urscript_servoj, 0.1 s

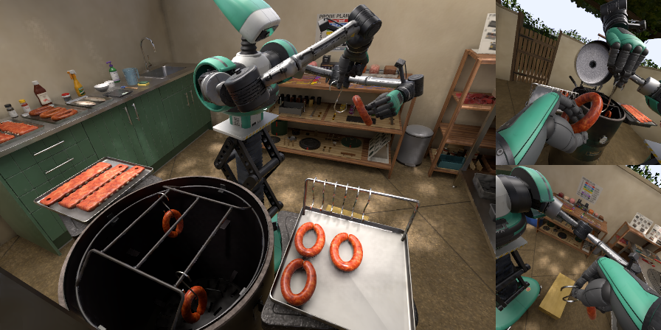R joints 103 30 -74 82 131 -91 -35, 401 -19 1311, -19 -2 -98, -19 98 1, 0, tips 14 42 125, 17 51 125, 6 46 63, -10 43 56, -22 42 51. L joints 72 29 -61 58 142 -90 -20, 474 53 1208, -75 -47 -46, -41 88 -22, 18, tips 14 -27 124, 24 -60 125, 6 -59 125, -10 -43 56, -22 -42 51. Torso joints 379. Base. Camera 695 -839 1566, -55 62 -56, 78 63 -6
servoj([1.7950, 0.5211, -1.2888, 1.4239, 2.2864, -1.5888, -0.6186]) # right
rq_move(255) # right
set_thumb([0.014, 0.042, 0.125]) # right
set_index([0.017, 0.051, 0.125]) # right
set_middle([0.006, 0.046, 0.063]) # right
set_ring([-0.010, 0.043, 0.056]) # right
set_little([-0.022, 0.042, 0.051]) # right
servoj([1.2640, 0.5072, -1.0579, 1.0132, 2.4740, -1.5715, -0.3516]) # left
rq_move(208) # left
set_thumb([0.014, -0.027, 0.124]) # left
set_index([0.024, -0.060, 0.125]) # left
set_middle([0.006, -0.059, 0.125]) # left
set_ring([-0.010, -0.043, 0.056]) # left
set_little([-0.022, -0.042, 0.051]) # left
set_torso([0.379])
set_base([0.000, 0.000, 0.0000])

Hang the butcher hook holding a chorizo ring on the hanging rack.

servoj([1.7956, 0.5216, -1.2886, 1.4258, 2.2865, -1.5882, -0.6172]) # right
set_thumb([0.016, 0.056, 0.120]) # right
set_index([0.019, 0.039, 0.121]) # right
set_little([-0.021, 0.042, 0.051]) # right
servoj([1.2428, 0.5350, -1.0493, 1.0809, 2.4815, -1.5307, -0.3209]) # left
rq_move(247) # left
set_thumb([0.015, -0.045, 0.119]) # left
set_index([0.022, -0.052, 0.122]) # left
set_middle([0.006, -0.050, 0.121]) # left
set_base([0.000, 0.000, 0.0002])
